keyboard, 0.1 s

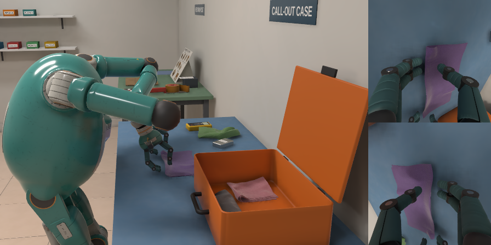R -84 582 1471, 42 91 4, -90 42 -12, 30, tips 0 -24 145, 12 23 146, -12 23 146. L -108 580 1659, 42 90 6, 89 -43 14, 30, tips 0 24 146, 12 -23 147, -12 -23 146. Base. Camera 1419, 0 27 96, 100 1 0

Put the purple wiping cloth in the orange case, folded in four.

R> a1 r3 x1 L> a1 r3 s1
